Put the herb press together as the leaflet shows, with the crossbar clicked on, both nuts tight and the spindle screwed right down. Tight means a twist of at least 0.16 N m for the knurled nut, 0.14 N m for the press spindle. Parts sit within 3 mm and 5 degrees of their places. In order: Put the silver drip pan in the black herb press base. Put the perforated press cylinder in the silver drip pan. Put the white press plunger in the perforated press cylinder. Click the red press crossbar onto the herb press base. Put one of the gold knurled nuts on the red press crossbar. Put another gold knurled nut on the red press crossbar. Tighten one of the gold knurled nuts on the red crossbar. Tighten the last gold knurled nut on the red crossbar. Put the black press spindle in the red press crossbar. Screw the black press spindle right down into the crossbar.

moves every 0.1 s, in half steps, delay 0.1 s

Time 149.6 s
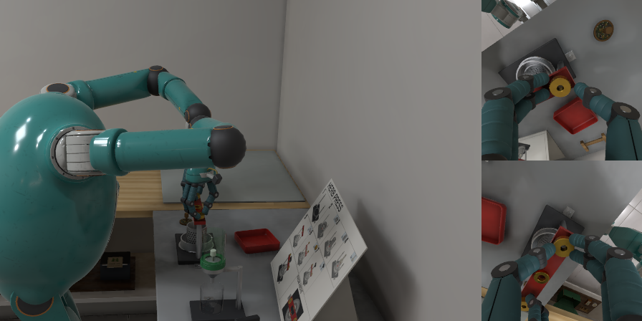C519 R483678656500600500413500450017t500484645i512517646m488517647e498608584 L478677693500600500541500591031t500525645i512476647m488477647e442609757

R500500497500604500500
R499500498500604500500
R499500498500604500500
R500500500501604502500e498492501
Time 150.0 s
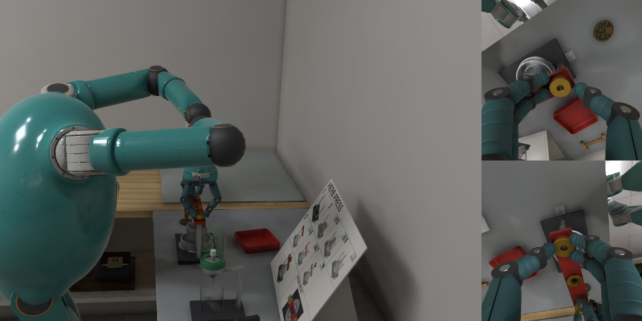C519 R483678656500600500404500527017t500484645i512517646m488517647e498607584 L478677693500600500541500591031t500525645i512476647m488477647e442609757

R500500500501604502500
R500500500500604500500
R500500500500604500500t500519491i500485494m500483493
R498500501501604502500t500521490i500483493m500481492e498492501
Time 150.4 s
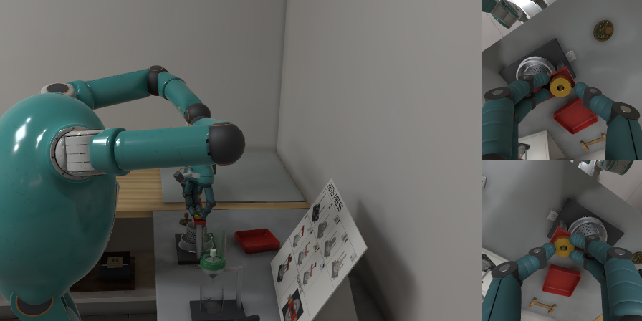C519 R483678656500600500443500582017t500484645i512517646m488517647e498606584 L478677693500600500541500591031t500525645i512476647m488477647e442609757

R498500501501606502500t500523488i500481492m500479491
R500500500500606500500
R501500502500604500500t500521490i500484493m500481492
R501500502502604499500t500517493i500486495m500484494e498492501
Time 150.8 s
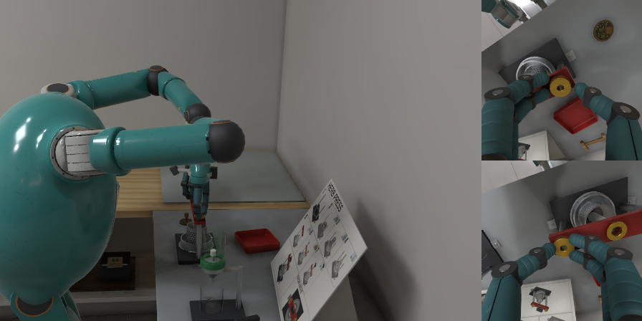C519 R482678655500600500520500598016t500484645i512517646m488517646e498605584 L478677693500600500541500591031t500525645i512476647m488477647e442609757

R501500502502604499500t500519491i500484494m500482493
R501500502501604502500t500522490i500483493m500480492
R501500502501604502500t500523489i500482493m500479492e498492501
R501500502500606500500
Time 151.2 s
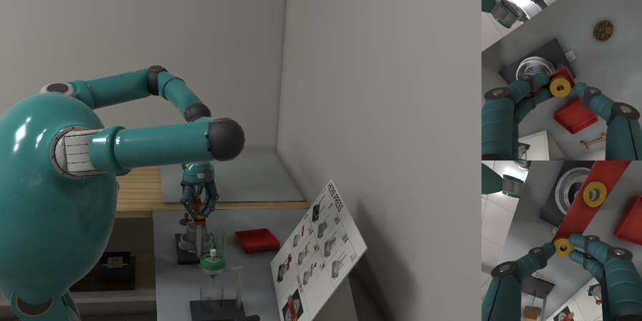C519 R482678656500600500583500555016t500484645i512517646m488517646e498604585 L478677693500600500541500591031t500525645i512476647m488477647e442609757

R501500502500606500500m500480492
R501500502502604499500t500521490i500484493m500481492
R503500500502596499500t500516493i500488495m500485494e498492501
R503500500500560500500
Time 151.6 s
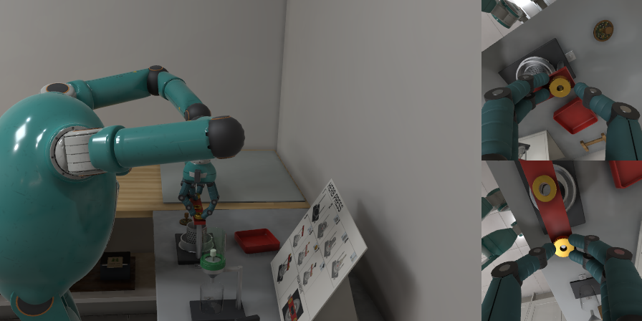C519 R482678656500600500598500479016t500484645i512517646m488516647e497603585 L478677693500600500541500591031t500525645i512476647m488477647e442609757

R503500500500522500500t500518492i500487495m500484494
Rt500520491i500485494m500483493
Rt500523489i500483493m500481492
R502500499500502500500t500524488m500480491 Lt500496500i500504500m500504500
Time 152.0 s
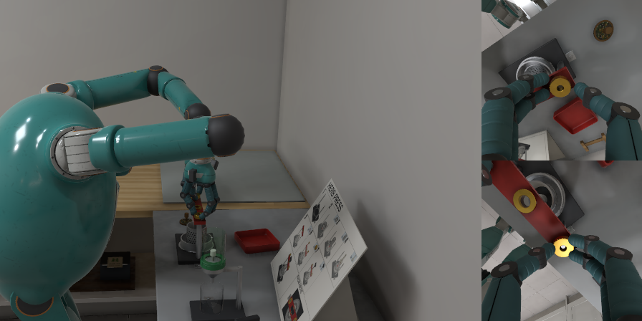C519 R482678656500600500588500453016t500483645i512516646m488516647e497602586 L478677693500600500541500591031t500525645i512476647m488477647e442609757

R502500499500522500500 L501500502500502500500t500492500i500508500m500507500
R501500502500546500500 L500500500500504500500t500494499i500505499m500505499
R501500502500556500500 L500500500500504500500t500498500i500503500m500503500
R503500500500552500500t500521491i500484494m500482493 L500502500500504500500t500496499i500504499m500504499
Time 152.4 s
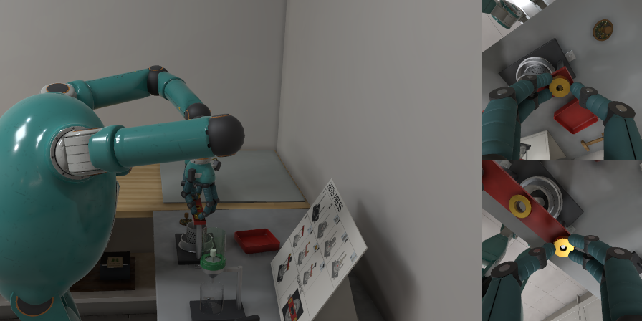C519 R482678657500600500575501434016t500484645i512516646m488516646e497602586 L478677693500600500542500591022t500520645i512481647m488481646e442609757

R502500499500532500500t500516493i500488495m500485494 L500502500500504500500t500486495i500511497m500511497
Rt500518492i500487495 L500500500500512500500t500477489i500518493m500517493
Rt500520491i500485494m500483493 L502500499500546500500t500476488i500519492m500519492
Rt500517493i500488496m500486495 L502500499500582500500t500476488i500520492
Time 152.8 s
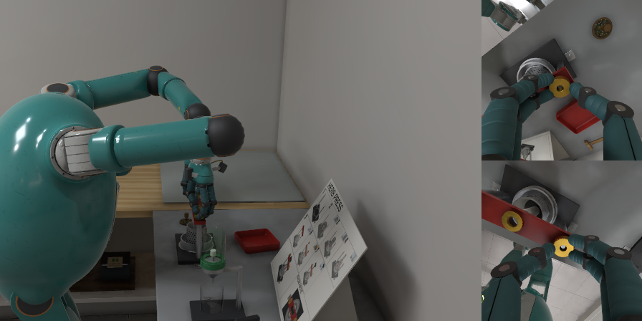C519 R482678657500600501561501421016t500483645i512516646m488516647e497602586 L478677693500600500551500586018t500517645i512482646m488483646e442610757

Rt500519492i500486495m500484494 L502500499500598500500t500477489m500518493
Rt500522490i500485494m500482493 L502500499500602500500
Rt500524488i500483492m500480491 L502500499500602500500
L499500498500600500500
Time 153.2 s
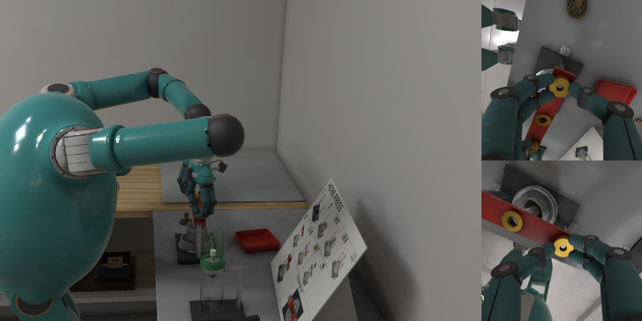C519 R482678657500600501561501421016t500483645i512516646m488516647e497602586 L478677692500600500592500538017t500517644i512482646m488484646e442611757

L499500498500600500500
R500500500i500483493m500480492 L499500498500602500500
L500500500500602500500e502500499
Rt500521490i500485494m500482493 L500500500500600500500
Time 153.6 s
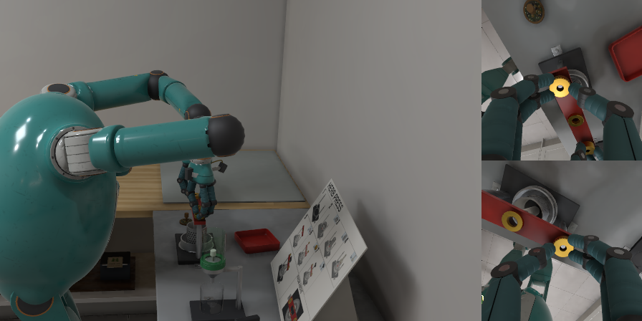C519 R482678657500600501561501421015t500483645i512516646m488516646e497602586 L478677692500600500593500463017t500517644i512482646m488484646e442613757

Rt500516493i500489496m500486495 L500500500500600500500
L500500500500602500500
L498500501500602500500
L498500501500602500500
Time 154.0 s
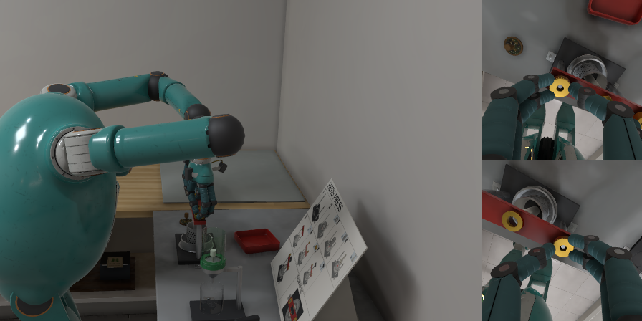C519 R482678657500600500561501421016t500483645i512516646m488516647e497602586 L478677692500600500541500409017t500517644i512482646m488484646e443614757

L498500501500600500500
L500500500498600501500
L498500501498602501500
L498500501500602500500
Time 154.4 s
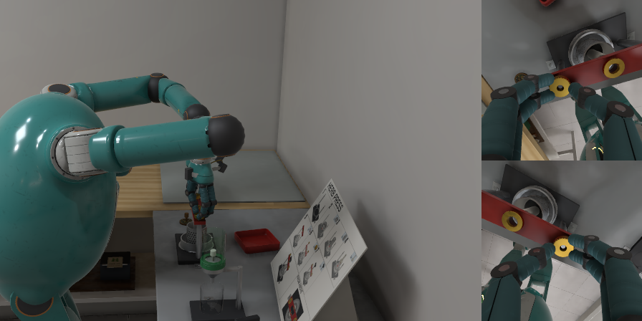C519 R482678657500600500561501421016t500483645i512516646m488516647e497602586 L477677692500600500466500406017t500517644i512483646m488484646e443615758

L500500500500602500500
L500500500500602500500
L500500500500600500500e498496501
L501500502500600500500
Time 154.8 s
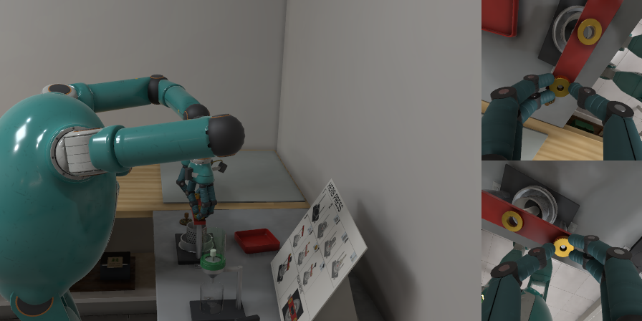C519 R482678657500600500561501421016t500483645i512516646m488516647e497602586 L477677692500600500410500457016t500517644i512483646m488484646e442617758

L500500500498602501500
L502500499498596501500m500514494
L500500497500560500500i500521491
L499498496500522500500
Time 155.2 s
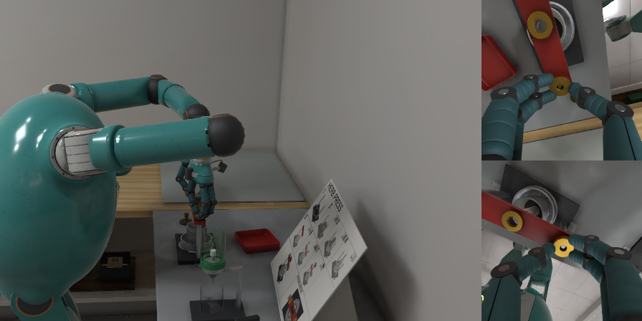C519 R482678657500600500561500421016t500483645i512516646m488517647e497602586 L477677693500600500404500529016t500517644i512482646m488487645e442617759

Lm500511495
hold
Rt500512495i500491497m500488496 L497498492500506500500
R500500500500498500500t500504499i500497499m500496499 L498500494500526500500
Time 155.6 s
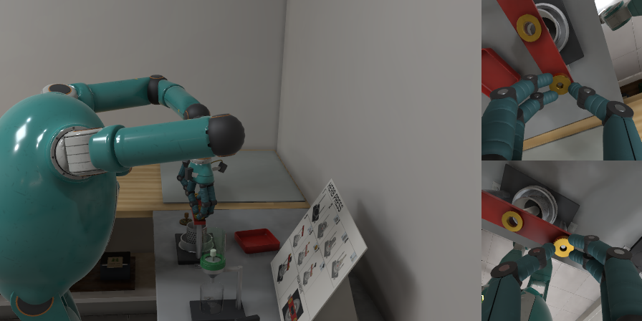C519 R482678657500600500561500421016t500483645i512516646m488517647e497602586 L477677693500600500407500538015t500517644i512481647m488488645e442617759

R500500500500496500500t500499500i500501500m500501500 L498500494498546501500i500523490m500509496
R500500500500496500500t500498500i500502500m500502500 L497498492498554501500
R500500500500494500500t500497500i500503500m500503500 L496498491500554503500
R499500498500484500500t500496500i500504500m500504500 L496498491500536503500t500479490i500526489m500505498
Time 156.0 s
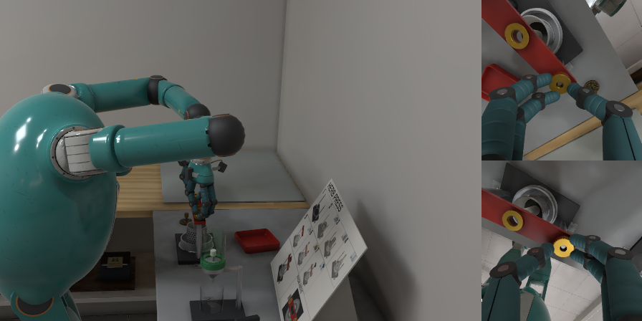C519 R482678657499600500563500422021t500481645i512519646m488519647e497602586 L478678694500600500425500566012t500515644i512480647m488492644e442617759

R499500498499470498500t500495500i500505500m500506499 Lm500503499
R499500498499446498500e500494500
R498500497500426500500m500503499 Li500528488m500500499
R498498497500418500500m500501500
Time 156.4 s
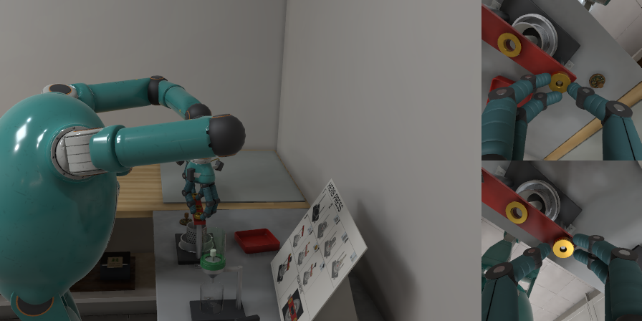C519 R482678657500600500584500446031t500476645i512523646m488524646e497601586 L478677694500600500432500573012t500515644i512479647m488494643e442617759

R499498496500416500500t500499500m500499500
R499500496500414500500 Lm500499501
R499500496500420500500
R499500498500452500500
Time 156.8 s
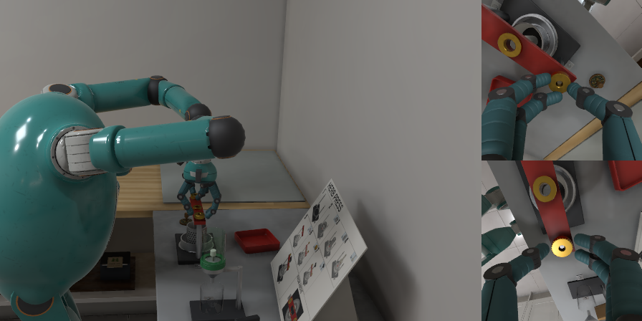C519 R482678656500600500600500507032t500475645i512524646m488524646e498603585 L478677694500600500431500573012t500515644i512479647m488494642e442617759

R499500498500484500500 Lm500497502
hold
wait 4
R498500497 Li500529487m500496502
Re498492501
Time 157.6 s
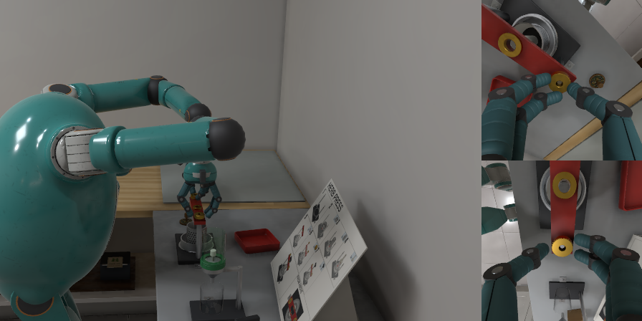C519 R482678656500600500598500521032t500475645i512524646m488524646e498604585 L478677694500600500431500573012t500515644i512479647m488494643e442617759

R499500498
hold
hold
R499500498502502499500t500508500i500492500m500492500 Lt500489495i500515494m500498501
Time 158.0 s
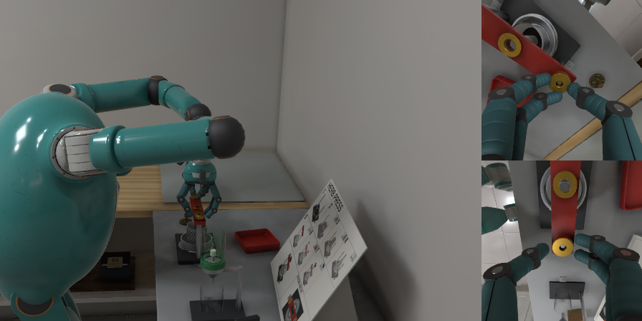C519 R482678656500600500598500521032t500475645i512524646m488524646e497602585 L478677694500600500431500573012t500515644i512479647m488494643e442617759

R499500498502504499500t500502500i500498500m500498500 Lt500499500i500501500m500499500
R499500498500504500500t500510497i500492498m500492498 Lt500501500i500499500m500498500
R499500498500504500500t500505500i500495500m500495500 Lt500503500i500498500m500497500
R499500498500506500500t500501501i500496501m500496501 Lt500503500i500497500m500494501
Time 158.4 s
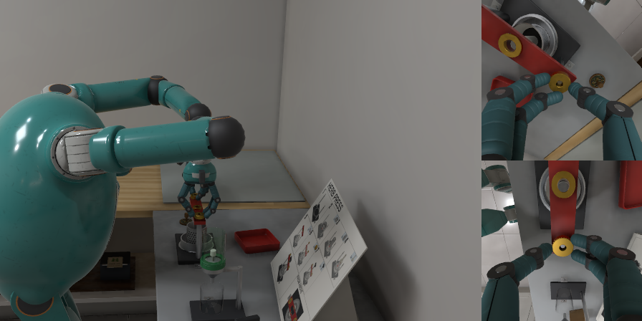C519 R482678656500600500598500518020t500481645i512518646m488519646e497603585 L478677694500600500432500573015t500518645i512477647m488495642e442617759

R500500500500512500500t500503499i500498499m500498499 L493498490t500507500i500494500m500485503
R500502500500538500500t500513494i500491496m500490496 L493486490i500495499m500479504
R499502498500568500500t500523489i500485493m500484493 L494474495i500499499m500475505
R500500500500580500500t500523489i500485494m500483493 L490474517t500503501i500502500m500477505
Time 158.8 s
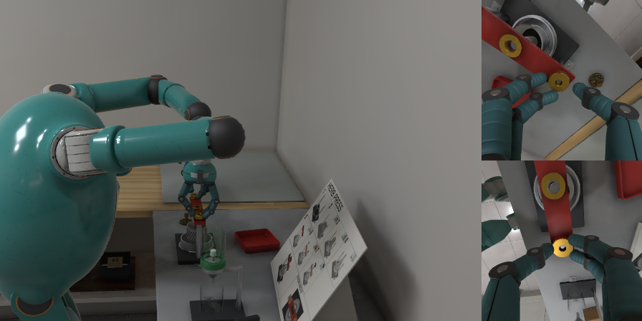C519 R482678656500600500599500489017t500483644i512516645m488516646e498603585 L477675693500600500433500574032t500524645i512473646m488479645e442616759

R500500500500578500500t500523489i500484493m500483493 L491478550m500493502
R502502499500550500500t500521490i500483494 L491484567m500502500
Rt500515493i500485494 L491490570500500500500i500501500m500506499
Rt500516493i500484494m500484494 L491492560
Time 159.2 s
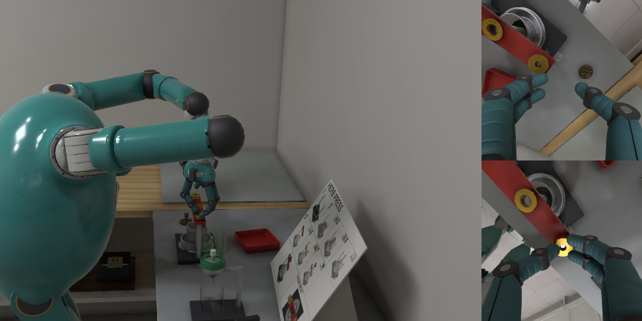C519 R482678656500600500589500454009t500489642i512514645m488515645e497602585 L475671706500600500433500574035t500526646i512475647m488473647e434614768

R499506498 L495492545
L497496524
hold
hold
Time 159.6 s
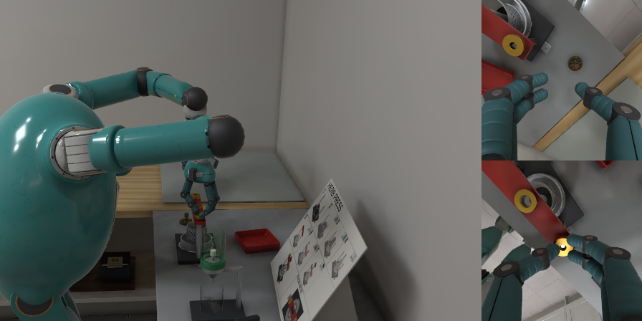C519 R482677656500600500589500454009t500489642i512514646m488515645e497602585 L474670713500600500433500574034t500526646i512475647m488474646e430614772

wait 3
L502500499
hold
hold
R499506498498534501500e500494503
R499506498498562501500
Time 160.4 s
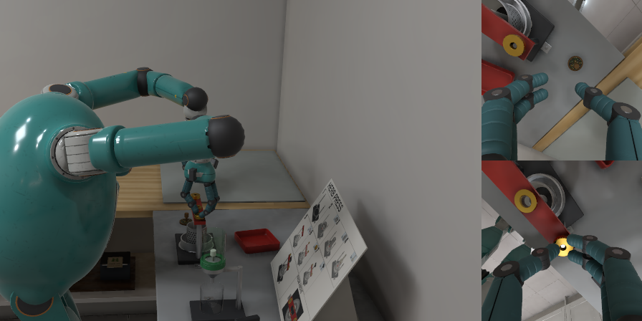C519 R482677656500600500584500445009t500489642i512514646m488515645e497602586 L475670712500600500433500574034t500526646i512475647m488474646e430613772

R499508498500544500500
R499508498500516500500
hold
hold
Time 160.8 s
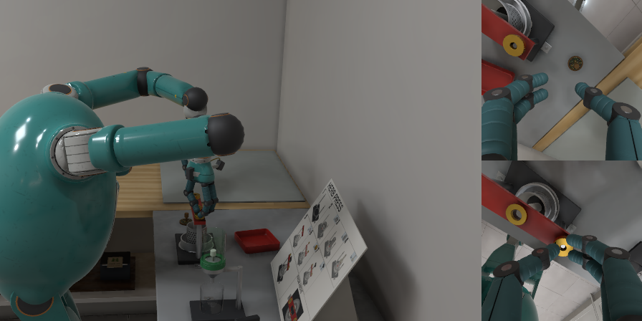C519 R482677657500600501572500431009t500489642i512514646m488515646e497601586 L475670712500600500433500574034t500526646i512475647m488474646e430613772

Rt500514493i500487494m500485494
Rt500503498i500496497m500494497
Rt500491502i500506500m500505500
Rt500486503i500510501m500508501
Rt500484505i500511502m500509502
Rt500482505i500509501
Rt500481505i500503500m500503500
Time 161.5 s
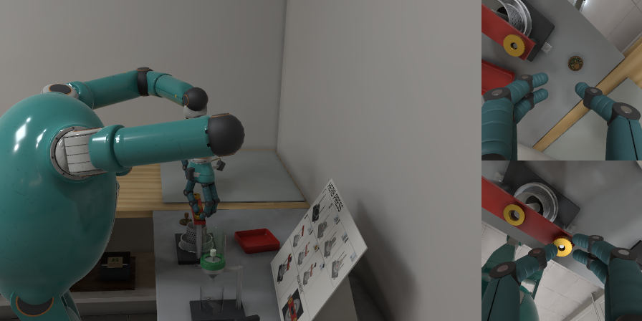C519 R483677656500600500571500430021t500485642i512524647m488524647e497601585 L475670712500600500433500574034t500526646i512475647m488474646e430613772

Rt500479505
R498494501t500492502i500499500
R500474500t500503499
R504470495500492500500t500507499m500499500
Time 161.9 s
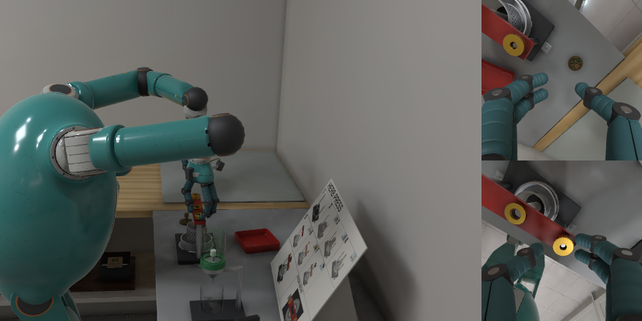C519 R482677656500600500571500430040t500467647i512525646m488525646e497601586 L475670712500600500433500574034t500526646i512475647m488474646e430613772

R507476490500476500500t500506499 L500502500
R518480477500462500500
R534480459500450500500t500502500
R549482438500442500500
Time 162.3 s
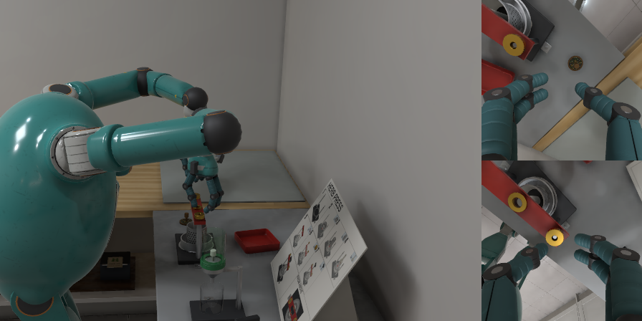C519 R485671653500600500585500447033t500474646i512524646m488524646e495599581 L475670712500600500433500574034t500526646i512475647m488474646e430613772

R559486424498438501500
R563488419497434500500e461496424
R567488418499432498500e459496431
R567488418499432498500e459498438
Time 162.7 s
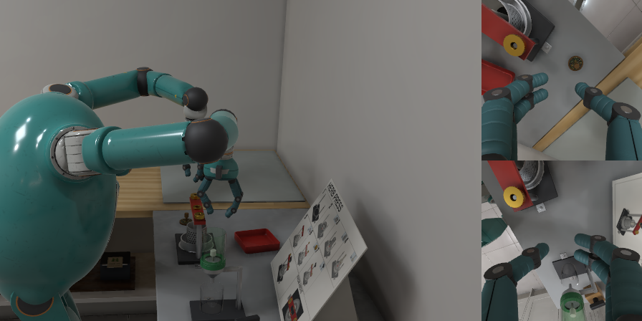C519 R498668636500600500600500492032t500475646i512524646m488524646e488599565 L475670712500600500433500574034t500526646i512475647m488474646e430613772

R567492418497434500500
R564496418499434498500
R559500414500432500500
R550506408498432501500
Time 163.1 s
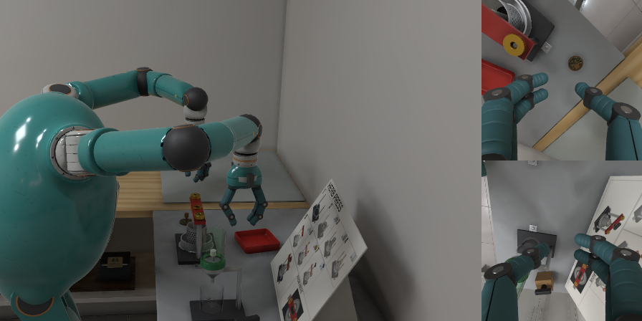C519 R514666615500600501588500547032t500475646i512524646m488524646e477599550 L475670712500600500433500574034t500526646i512475647m488474646e430613772

R537514403499432498500
R523520401499432498500
R510526400499434498500
R498530401499434498500
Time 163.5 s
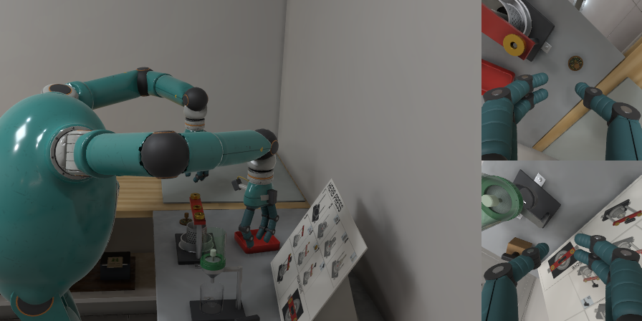C519 R519670596500600501560500580032t500475646i512524646m488524646e470600543 L475670712500600500433500574034t500526646i512475647m488474646e430613772

R493534400499432498500
R488536400497432500500
R486536404498432501500
R487534412500434500500
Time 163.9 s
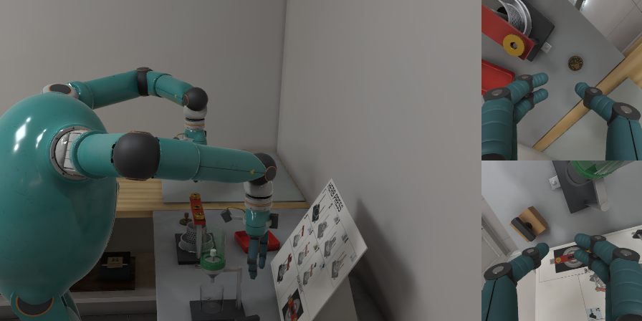C519 R517677574500600500513500599032t500475646i512524646m488524646e458599536 L475670712500600500433500574034t500526646i512475647m488474646e430613772

R487530426499436498500
R490522444497442500500
R493514463498450501500
R496508481500466500500
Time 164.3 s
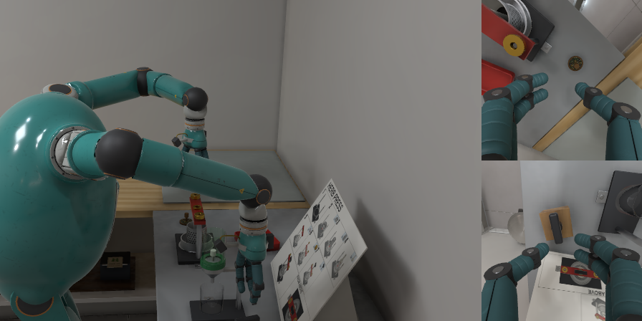C519 R514683558500600500464500593032t500475646i512524646m488524646e450597533 L475670712500600500433500574034t500526646i512475647m488474646e430613772

hold
hold
hold
hold
hold
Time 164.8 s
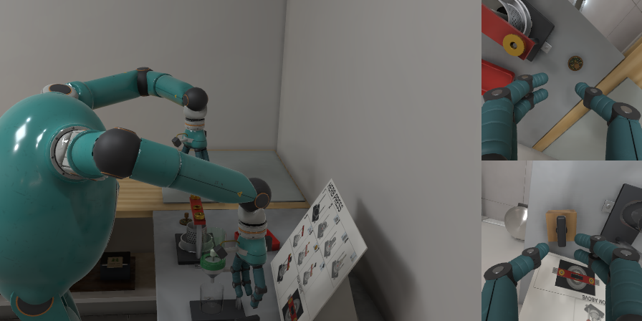C519 R514684557500600500458500591032t500475646i512524646m488524646e450597532 L475670712500600500433500574034t500526646i512475647m488474646e430613772

R501500502
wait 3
R497526500
R496550498500502500500
R496552498
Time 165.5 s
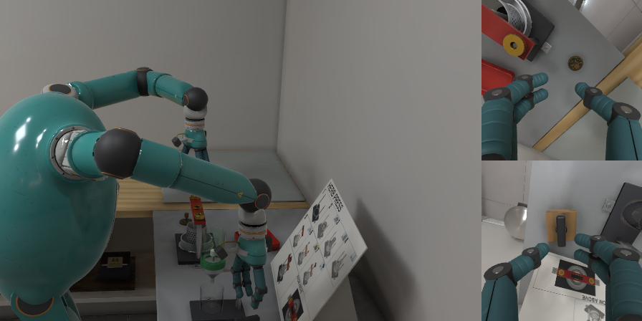C519 R514687557500600500458500591032t500475646i512524646m488524646e451598533 L475670712500600500433500574034t500526646i512475647m488474646e430614772

R499542498500502500500
R500534500
R500530500
R500518500
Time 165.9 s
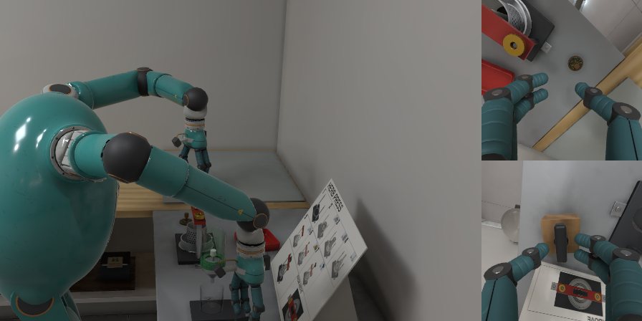C519 R513696557500600500460500591032t500475646i512524646m488524646e454599533 L475670712500600500433500574034t500526646i512475647m488474646e430613772

hold
hold
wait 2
Rt500509500i500492500m500492500
Rt500513500i500488500m500489500
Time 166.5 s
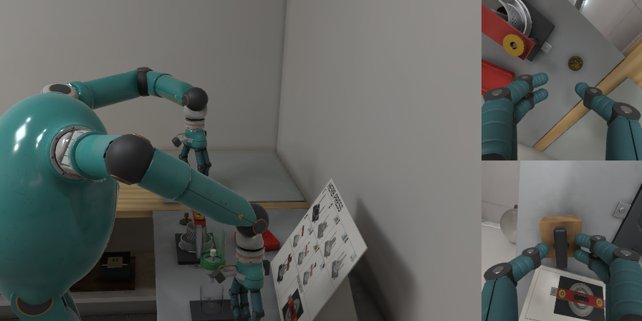C519 R513698557500600500459500591032t500475646i512524646m488523646e455600534 L475670712500600500433500574034t500526646i512475647m488474646e430613772

Ri500488500m500489500
Rt500507498i500495499m500495499
Rt500515493i500489496m500489496
Rt500524487i500483492m500482492
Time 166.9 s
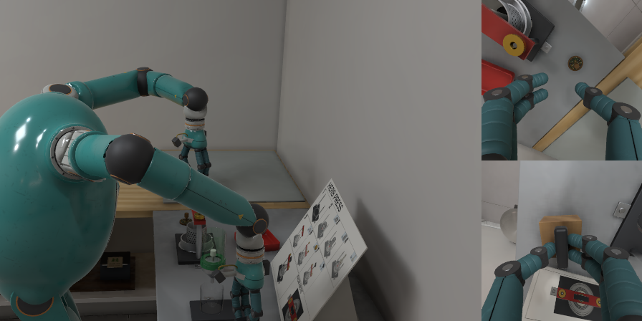C519 R513698557500600500459500591013t500485646i512515647m488515647e455600534 L475670712500600500433500574034t500526646i512475647m488474646e430613772

R500490500t500525486i500481491m500481491
R500472500t500524487i500480491m500480491
R498458501
R498452501m500480491
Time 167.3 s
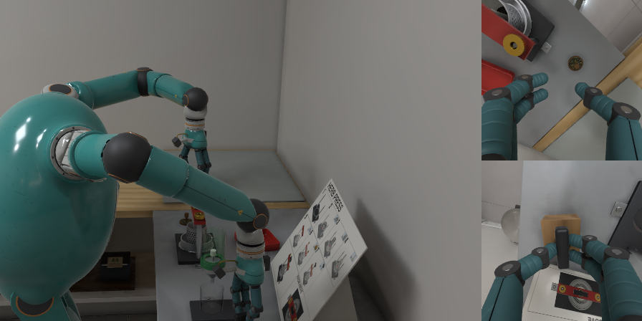C519 R513694557500600500460500591010t500487645i512514646m488514646e454599533 L475670712500600500433500574034t500526646i512475647m488474646e430614772

R502454506
R505460518
R512462538
R517458559
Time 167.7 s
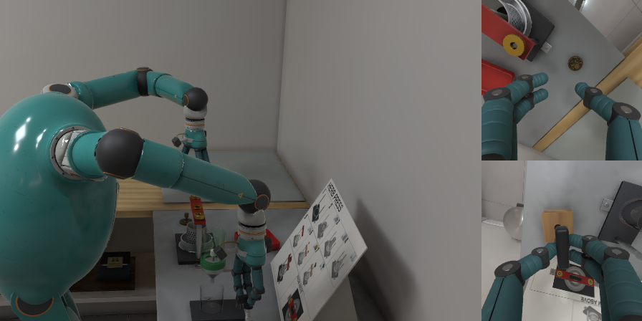C519 R514684560500600500459500591010t500487645i512514646m488514646e451597533 L475670712500600500433500574034t500526646i512475647m488474646e430613772

R518454578
R517452591
R514450596500494500500
R506452596500482500500
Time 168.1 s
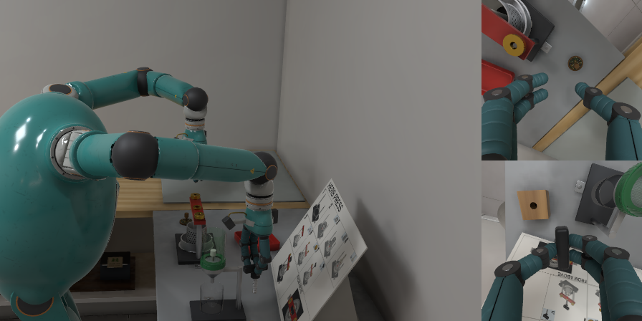C519 R518674578500600500459500591010t500487645i512514646m488514646e457598535 L475670712500600500433500574034t500526646i512475647m488474646e430614772

R495454597500472500500
R484458599500466500500
R472464598501462502500
R463472597501462502500e541496534
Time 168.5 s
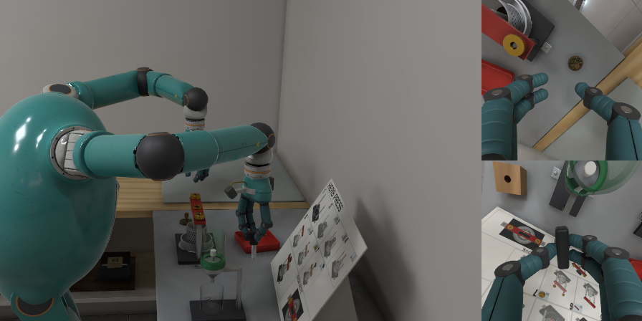C519 R517664599500600500440501580010t500487645i512514646m488514646e468600541 L475670712500600500433500574034t500526646i512475647m488474646e430613772

R456478597500462500500
R452482598500464500500
R449492595501464502500
R450488596503462500500
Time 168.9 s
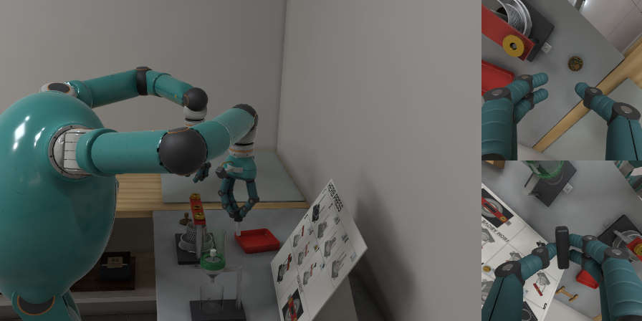C519 R507660621500600499419500559010t500487645i512514646m488514646e478600551 L475670712499600500433500574034t500526646i512475647m488474646e429613772

R450490596500462500500e550496567
R448494596500462500500
R448494596500464500500
R450490596500464500500
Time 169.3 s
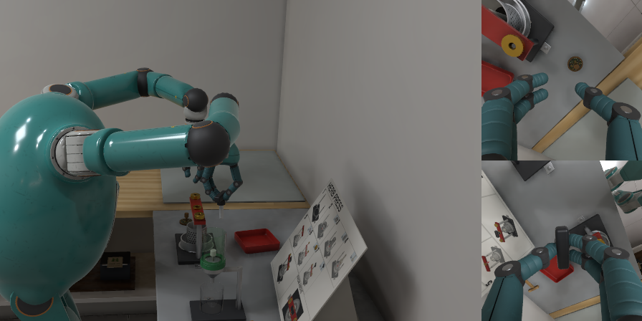C519 R494657645501600500405501530010t500487645i512514646m488514646e492601571 L475670712500600500433500574034t500526646i512475647m488474646e430613772

R449498595501462502500
R448500596501462502500e527498601
R452500588501464502500t500523489i500479491m500479491
R458500576502466499500
